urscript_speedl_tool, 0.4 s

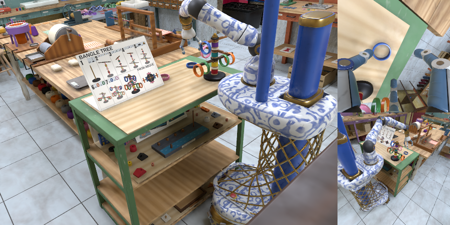R 99 578 1761, 13 95 29, 79 -27 54, 101, tips 0 -58 146, 51 29 147, -50 29 147. Base. Camera 1560, -4 51 86, 100 7 0

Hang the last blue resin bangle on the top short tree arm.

speedl(in_tool([-0.014, -0.005, 0.086, -0.17, 0.55, 0.42]), a=5)
rq_move(74)
set_thumb([0.000, 0.000, 0.000])
set_index([0.000, 0.000, 0.000])
set_middle([0.000, 0.000, 0.000])
set_base([0.000, 0.000, 0.000])
